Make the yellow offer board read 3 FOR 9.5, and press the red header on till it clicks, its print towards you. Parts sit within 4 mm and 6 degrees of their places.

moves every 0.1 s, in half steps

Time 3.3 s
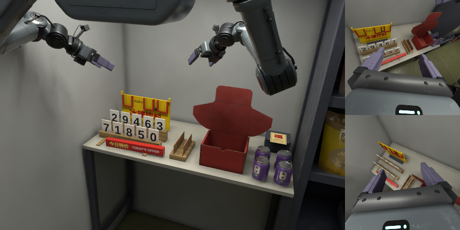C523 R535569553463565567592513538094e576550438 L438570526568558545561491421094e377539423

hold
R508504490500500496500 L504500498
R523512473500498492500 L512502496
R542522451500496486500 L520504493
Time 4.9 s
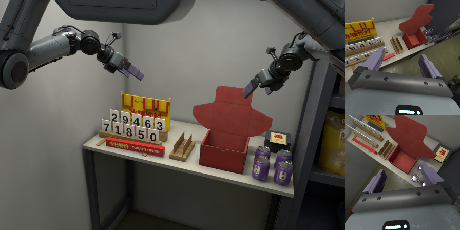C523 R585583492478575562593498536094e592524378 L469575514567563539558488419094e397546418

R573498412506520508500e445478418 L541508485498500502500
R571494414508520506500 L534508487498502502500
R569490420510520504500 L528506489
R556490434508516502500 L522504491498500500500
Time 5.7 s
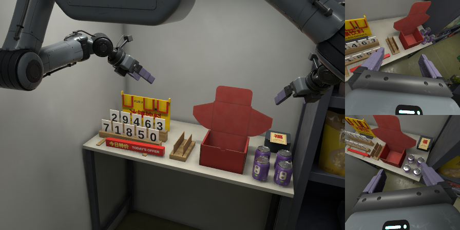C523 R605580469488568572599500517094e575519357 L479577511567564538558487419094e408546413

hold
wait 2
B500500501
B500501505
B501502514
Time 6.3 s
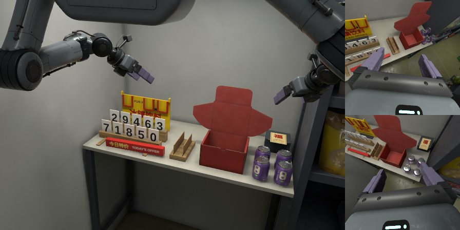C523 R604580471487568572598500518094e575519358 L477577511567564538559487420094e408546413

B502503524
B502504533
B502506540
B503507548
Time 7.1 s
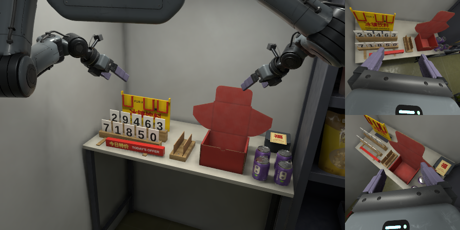C523 R582580513466568564588500547094e587519393 L448577513552564557580487441094e412546399

B504511576
B504511578
B504511579
B505511580
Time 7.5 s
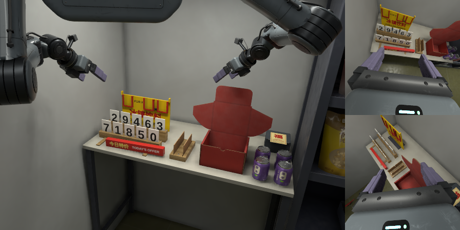C523 R555580539451568554574500567094e590519424 L426577507537564567592487462094e417546388

B505511580
B504511577
B504511574
B504510570
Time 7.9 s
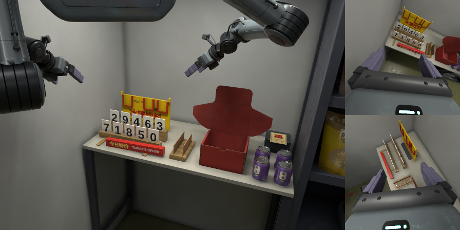C523 R524580558440568541557500582094e584519455 L406577497520564574598487485094e425546379

B504509565
B503508559
B503507552
B503506544
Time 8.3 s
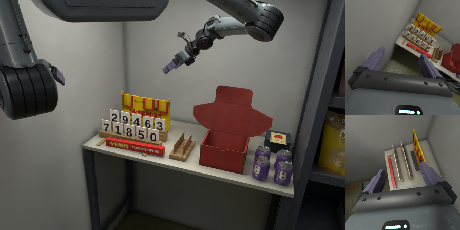C523 R498580568434568530542500591094e575519478 L393577487507564577599487502094e433546374

B502505536
B502504528
B501502518
B501501509
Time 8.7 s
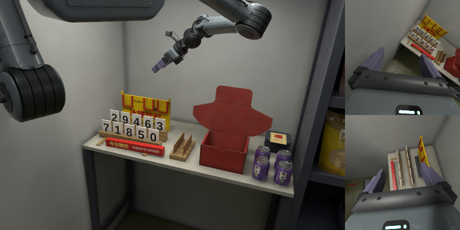C523 R487580570432568525535500594094e569519488 L388577482501564577599487509094e437546372

hold
hold
hold
hold
hold
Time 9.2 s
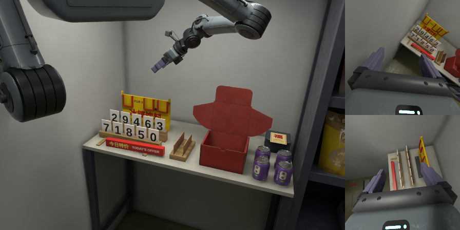C523 R487580570432568525535500594094e569519488 L388577482501564577599487510094e437546372

R502522504500500500460
R502546508500500498500
R502562512
R504570514498500496500
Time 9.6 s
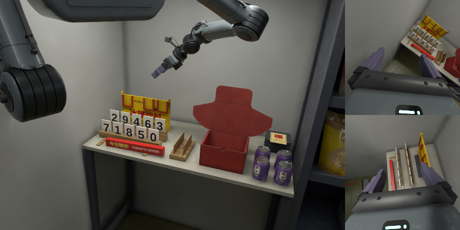C523 R487589572432569525534500594094e567521491 L388577482501564577599487510094e437546372

R504576514
R504578514498500496500
R504578512
R504576514500500496500e475532521
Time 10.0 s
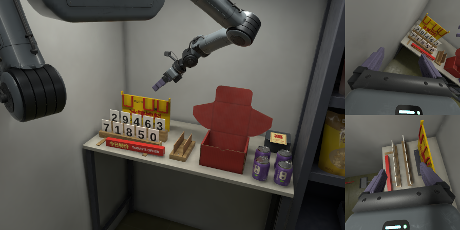C523 R488606575434571524534500594083e563526497 L388577482501564577599487510094e437546372

R504576514
R504574514498500496500e477520531
R504560512e487506538
R504544510e493498534
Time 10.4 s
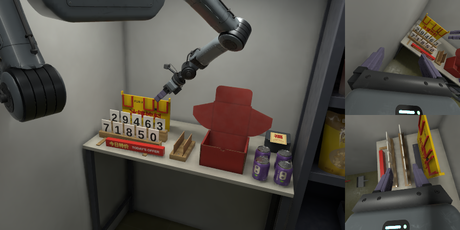C523 R488622578435573523534500594054e558531503 L388577482501564577599487510094e437546372

R502528504e499494522
R500512502e502492512
hold
hold
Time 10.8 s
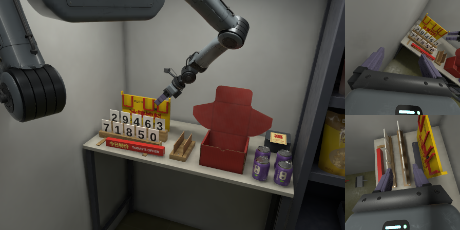C523 R489625579435573523534500594054e558530507 L388577482501564577599487510094e437546372

hold
hold
hold
R500518498500500500480e496500510
R500540498e491502522
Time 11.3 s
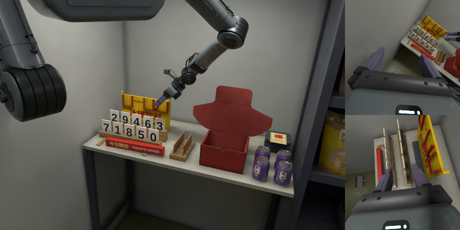C523 R489628578435573523534500594054e558530508 L388577482501564577599487510094e437546372

R500558500e481510529
R500568502e471522527
R500566500e467524527
R500560498e469518527
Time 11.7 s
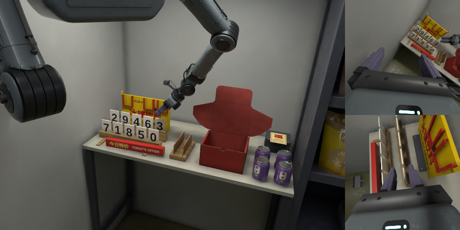C523 R489642578435573523534500594034e552534514 L388577481501564577599487510094e437546372

R502548500e473514523
R500536500e478514513
R500518500
R500506500
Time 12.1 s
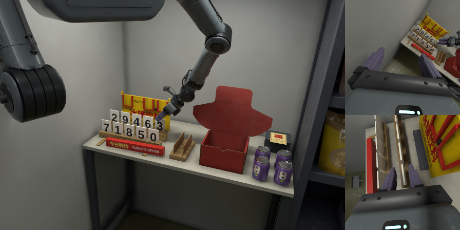C523 R489649579435573523534500594034e547537517 L388577481501564577599487510094e437546372

hold
R500500500500502498466
hold
R500500500500500500500
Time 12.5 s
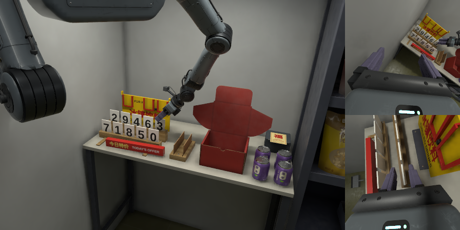C523 R489649579436573524535500594034e547537517 L388577481501564577599487510094e437546372

hold
hold
hold
hold
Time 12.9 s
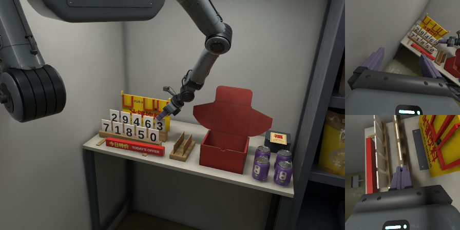C523 R489649579436573524534500594004e547537517 L388577481501564577599487510094e437546372

hold
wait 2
R500478500
R502454502
R506434506
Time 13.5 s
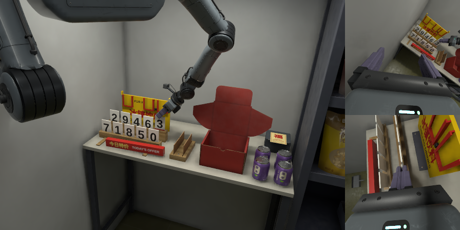C523 R489644579436573524535500594003e551533517 L388577481501564577599487510094e437546372

R504420512
R499414522
R491418534e526454515
R465432545e503478522
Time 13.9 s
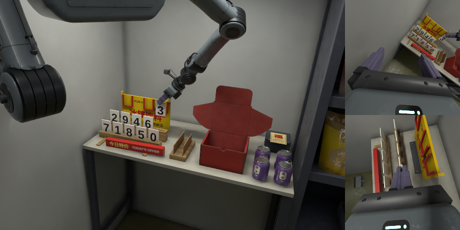C523 R489626584436573524535500594003e559522519 L388577482501564577599487510094e437546372

R438448552
R420460557
R414466559
R412470559
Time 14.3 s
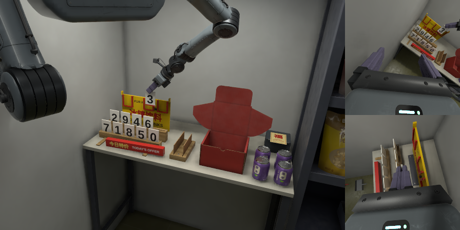C523 R472616596436573524534500594003e553524527 L388577481501564577599487510094e437546372

R412470559
R412470559e437532540
R414470557e431530540
R424474558
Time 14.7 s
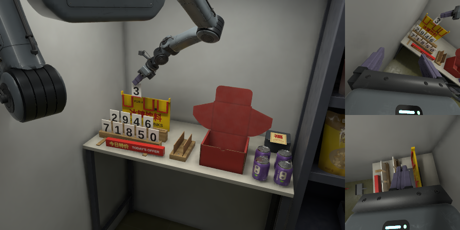C523 R453610608436573523534500594003e539530536 L388577481501564577599487510094e437546372

R440480560
R470492557
R498506550
R509520532
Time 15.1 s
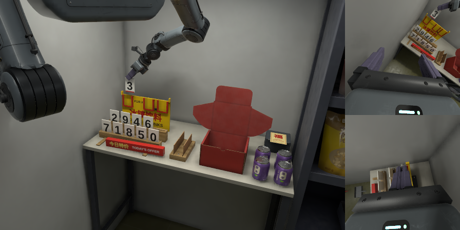C523 R445608620436573523534500594003e526531544 L388577482501564577599487510094e437546372

R507528518
R502522506
R502510502
hold
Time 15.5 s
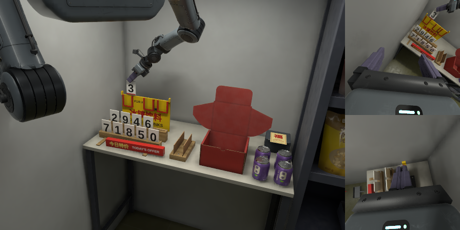C523 R446612623436573524534500594003e523531546 L388577481501564577599487510094e437546372

hold
hold
R500500500
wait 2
R498500500
R494500502
R490502504
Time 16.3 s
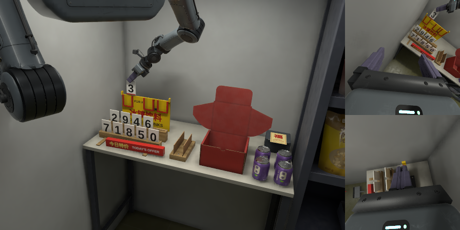C523 R445612623436573524535500594003e522532546 L388577481501564577599487510094e437546372

R490502504
R490500504
R490500504
R490500504
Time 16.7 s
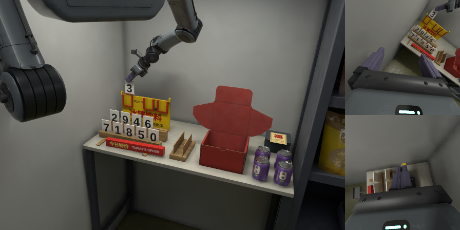C523 R443613624436573524534500594003e520532547 L388577482501564577599487510094e437546372

R490500504
R490500506
R492502504
R494506502
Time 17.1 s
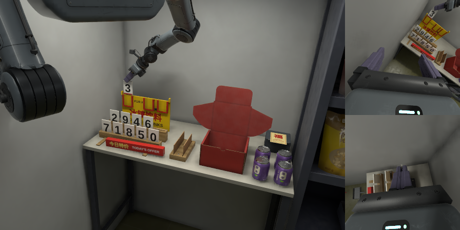C523 R441613625436573524534500594003e517532547 L388577482501564577599487510094e437546372

R496510500
R498510500
R500510500
R502508500
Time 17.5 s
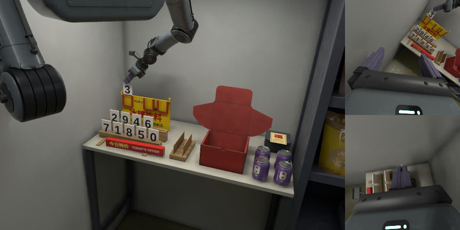C523 R440615625436573524535500594003e516532548 L388577481501564577599487510094e437546372

hold
hold
hold
R500518500
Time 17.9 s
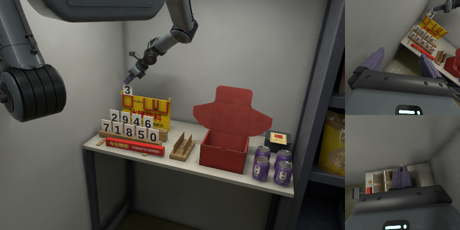C523 R441616625436573524535500594003e515532548 L388577482501564577599487510094e437546372

R500538500
R498548500
R498550500e458500513
R498546500498500500500e454494514
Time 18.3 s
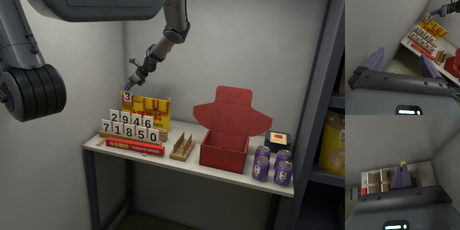C523 R440626625436573524534500594003e508533549 L388577482501564577599487510094e437546372

R500538500498500500530e456496513
R500522500e474498505
Re494498502
hold
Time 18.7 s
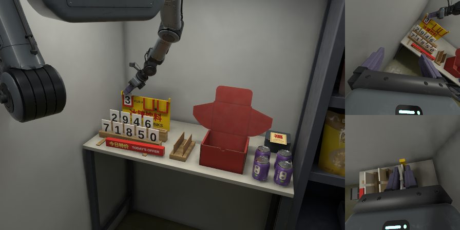C523 R440630625436573523534500594025e502533551 L388577481501564577599487510094e437546372

hold
hold
hold
hold
R500482500
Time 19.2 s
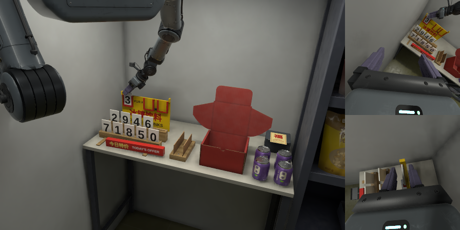C523 R440630625436573523534501594033e502533551 L388577481501564577599487510094e437546372

R500464498
R502464486502500502500
R501474466502500504500
R500492440502500506500
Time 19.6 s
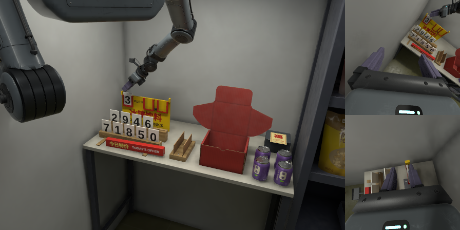C523 R441623620435572524535500594033e515533548 L388577482501564577599487510094e437546372

R498506426504500510500
R497522414504500512500
R497534416504500512500
R498550432504500508500
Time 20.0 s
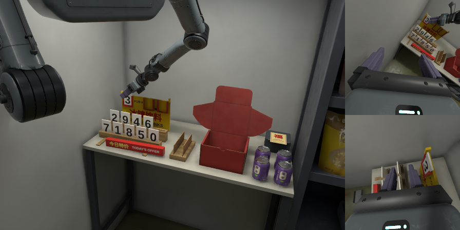C523 R440629602429566526535500594033e528537537 L388577481501564577599487510094e437546372

R500562454
R501556474
R500540486
R502522496
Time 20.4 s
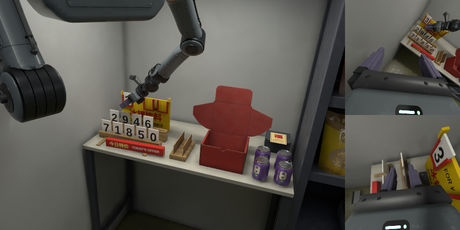C523 R440640596429565526534500594033e524542533 L388577481501564577599487510094e437546372

R500512498
hold
hold
hold
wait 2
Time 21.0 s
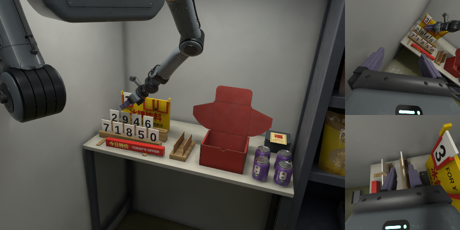C523 R441640596429565526534500594033e523543533 L388577481501564577599487510094e437546372

R502516500
R502532500
R498538498
R500532500
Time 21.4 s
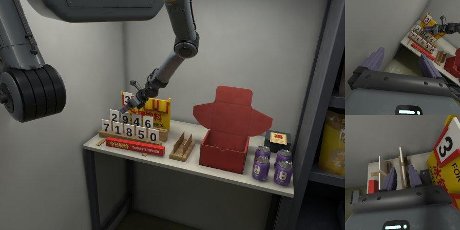C523 R441647596429565526534500594033e518545533 L388577481501564577599487510094e437546372

R500518502
R502506500
hold
R502500500500500500466
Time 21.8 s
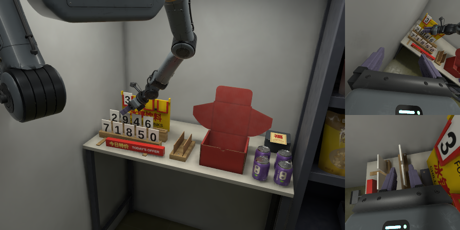C523 R441648596429565526534500594033e515546533 L388577481501564577599487510094e437546372

hold
hold
hold
hold
hold
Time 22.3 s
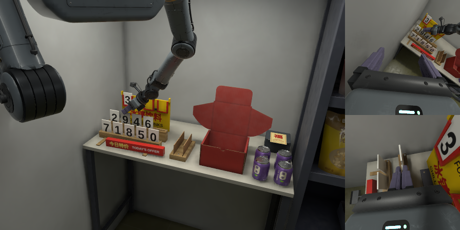C523 R441648596429565526534500594004e515546533 L388577482501564577599487510094e437546372

hold
hold
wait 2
R500482502
R500460502
